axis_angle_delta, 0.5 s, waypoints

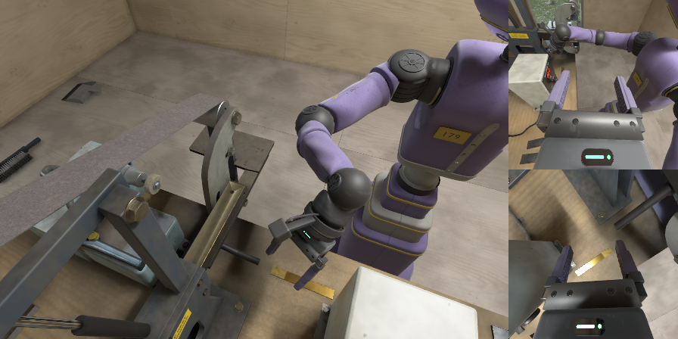R 517 -276 152, 53 -33 -78, -50 -87 2, 65. L 348 121 369, -16 -98 -15, -99 16 -4, 68. Camera 705 -244 649, -57 -26 -78, -39 92 -3

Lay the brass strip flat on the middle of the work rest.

right position: -0.9 2.5 -2.5; rotation: 0.01 0.11 0.99 34.7; gripper: 6.3
left position: 0.0 0.0 0.0; rotation: -0.11 0.19 0.97 0.1
